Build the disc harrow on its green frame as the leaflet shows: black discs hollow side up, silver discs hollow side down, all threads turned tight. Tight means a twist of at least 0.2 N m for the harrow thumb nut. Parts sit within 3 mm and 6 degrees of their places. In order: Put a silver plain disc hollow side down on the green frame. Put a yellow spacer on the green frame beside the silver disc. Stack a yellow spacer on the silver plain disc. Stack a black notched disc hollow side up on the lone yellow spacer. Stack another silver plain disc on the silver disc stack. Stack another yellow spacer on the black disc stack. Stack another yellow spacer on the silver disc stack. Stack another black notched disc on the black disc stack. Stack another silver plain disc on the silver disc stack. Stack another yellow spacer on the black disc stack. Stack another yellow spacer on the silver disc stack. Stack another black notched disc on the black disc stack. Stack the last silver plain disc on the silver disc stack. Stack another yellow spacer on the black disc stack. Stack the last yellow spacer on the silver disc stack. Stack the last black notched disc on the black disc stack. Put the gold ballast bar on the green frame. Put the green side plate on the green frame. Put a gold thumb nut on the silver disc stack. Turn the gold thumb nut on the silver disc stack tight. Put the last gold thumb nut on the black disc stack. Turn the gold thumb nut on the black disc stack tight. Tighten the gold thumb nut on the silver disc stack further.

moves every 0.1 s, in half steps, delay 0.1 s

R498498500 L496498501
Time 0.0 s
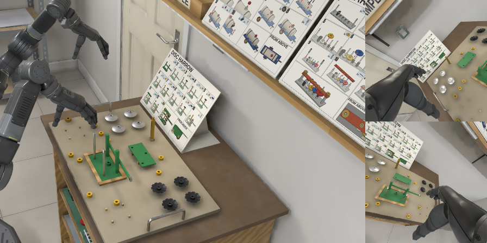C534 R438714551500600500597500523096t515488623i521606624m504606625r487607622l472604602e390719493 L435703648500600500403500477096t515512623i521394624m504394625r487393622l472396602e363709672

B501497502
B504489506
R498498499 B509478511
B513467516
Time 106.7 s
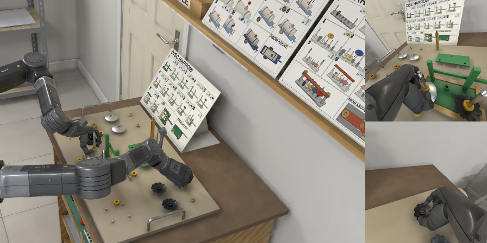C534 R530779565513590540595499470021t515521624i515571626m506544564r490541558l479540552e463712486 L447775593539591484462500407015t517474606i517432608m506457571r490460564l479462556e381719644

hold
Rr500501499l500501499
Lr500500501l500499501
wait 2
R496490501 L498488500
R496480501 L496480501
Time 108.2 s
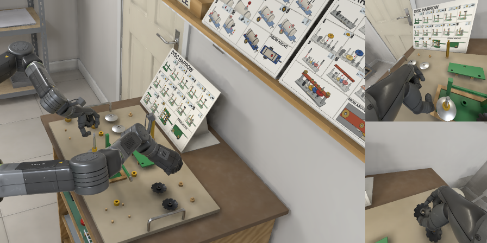C534 R517764565514590541595499470022t515520625i515570626m506545563r490543556l478542551e461702480 L444764610540591485464500407026t516481607i516424609m506457574r490460566l479461559e366712653

R410452504t501510498i502490497 L546510586500494500500t500503501
R408456504t501511498i502489497m500500499r500501499e489462497 L547516581
R408458504t501512498i502488497e486458503 L545522573502496500500
R409458506t501513497l500501499e488464509 L540526562501494498500
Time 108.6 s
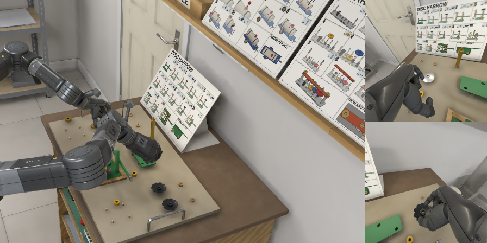C534 R498754566514590541595499470022t515520625i515569625m506545564r490542557l479541552e459694477 L454766629540591486467499405034t515487610i515420611m506457574r490460566l479461559e361714656

R406462505 L535530549
R406462505 L528528538
R410470504 L518530524500498500500
R418474504 L511528512
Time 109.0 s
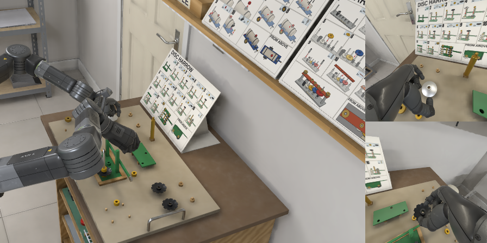C534 R480746568514590541595499470022t515520624i515569625m506545563r490543556l478542551e457687479 L461771640540591487470500405034t515487610i515420611m506457574r490460566l479461559e363717655

R429482503 L505520503
R439490503 L500512500
R453500501t501511498i501489497m500501499 L500506498
R469510499t500507499i500493499e496494516
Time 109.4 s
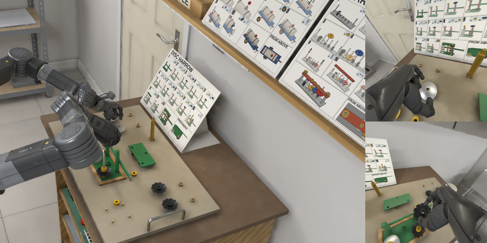C534 R462742569514590541595499470022t515520624i515569625m506545563r490543556l478542551e455683484 L463777643540591487470500404034t515487610i515420611m506457574r490460566l479461559e364720654

R484512500t500506499i500494499m500500501r500499501l500499501 L500500498e504496499
R494510499m500499503r500499502l500499502
R498506499
Rm500499502r500500502l501499502
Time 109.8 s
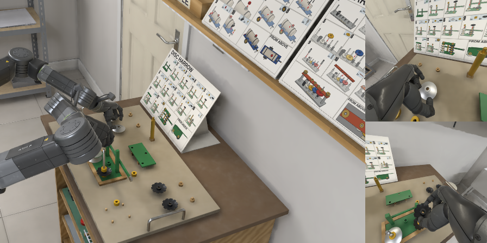C534 R458744569513590541595499470022t515520624i515570626m506545563r490542557l478542551e454682486 L463778643540591487471500404034t515487610i515420611m506457574r490460566l479461559e364720654

R500500498
hold
R499498496
hold
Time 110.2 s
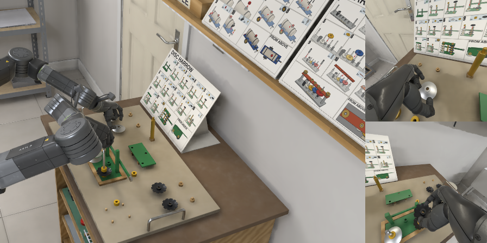C534 R458745569513590541596499470022t515520624i515570626m506544566r490542559l479540554e454682487 L463778643540591487471500404034t515487610i515420611m506457574r490460566l479461559e364720654

hold
hold
hold
hold
R500498498 L500496498
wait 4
R499498496 L499498496
hold
R500498498
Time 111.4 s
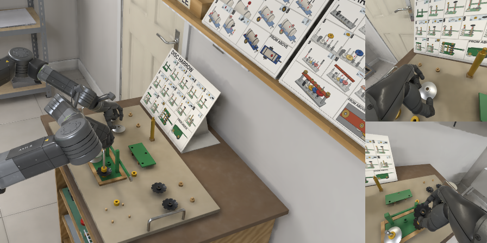C534 R458745569513590541596499470022t515520624i515570626m506544566r490542559l479540554e454682486 L463778643541591487471500404034t515487610i515420611m506457574r490460566l479461559e364720654

hold
R500500498 L500500500
R501502496 L504508499
R503506495 L506516499
R503506495 L504520499
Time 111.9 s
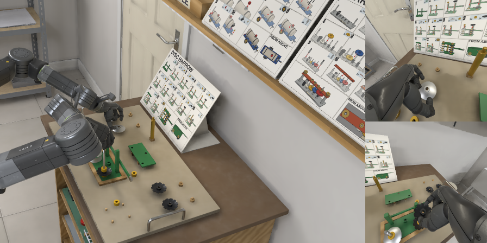C534 R459745569513590541596499470022t515520624i515570626m506544566r490542559l479540554e455683486 L464779643540591487470500404034t515487610i515420611m506457574r490460566l479461559e365720654

R501506498 L502520500
R500508498 L500516498
R498510499 L500508498t501495497i501505497
R498510499
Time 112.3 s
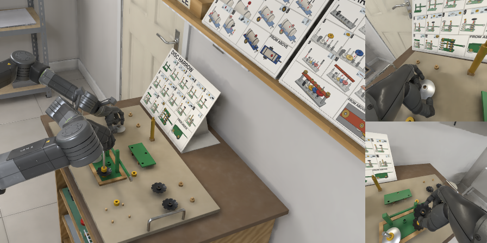C534 R459747569513590541596499470022t515520624i515570626m506544566r490542559l479540554e455684486 L465783643540591487471500404034t515487610i515420611m506457574r490460566l479461559e366723653

R500512498 Lt501495497
R500520498 Lt499500500i500499500
R499528496 Lt499498500i500503499m500500499r500500499
R500538498 Lt499496500i501506499m500500497r500500497l500500498
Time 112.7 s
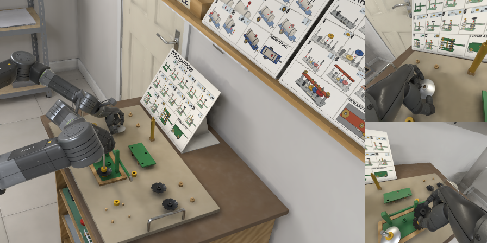C534 R459751569513590541596499470022t515520624i515569626m506544566r490542559l479540554e456686487 L465784643540591487471500404029t517483607i516421609m506457574r490460566l479461559e366723653

R500544498 Lt500493498i501507497l501500497
R500548498 Lm500500497r500500497
R500548498 Lm500500497r500500497l501499498
R500546498 L500498498t500493498m500500497r500500497l500500498
